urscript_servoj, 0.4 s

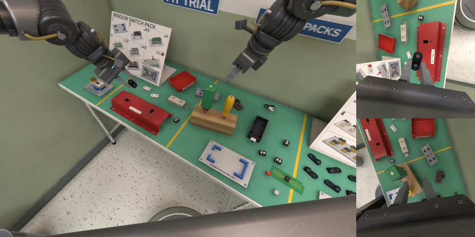R joints 117 45 -106 110 -67 10 -67, 558 -252 259, 27 24 -93, 70 -72 2, 35. L joints 112 26 -119 92 -43 16 18, 626 125 207, 20 -39 -90, -53 72 -44, 21. Torso joints 720. Base. Head -6 53. Camera 124 -9 607, 60 -7 -80, -11 -99 0
servoj([2.0334, 0.7811, -1.8531, 1.9170, -1.1629, 0.1681, -1.1640]) # right
rq_move(173) # right
servoj([1.9534, 0.4565, -2.0765, 1.6027, -0.7483, 0.2850, 0.3123]) # left
rq_move(207) # left
set_torso([0.720])
set_base([0.000, 0.000, 0.0000])
set_head([-0.1123, 0.9252])

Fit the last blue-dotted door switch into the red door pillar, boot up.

servoj([2.0003, 1.0065, -1.9459, 1.9610, -1.1705, -0.0036, -1.0146]) # right
servoj([1.9121, 0.3472, -2.1534, 1.3799, -0.8283, 0.3915, 0.2812]) # left
rq_move(226) # left
set_base([0.000, 0.000, 0.0004])
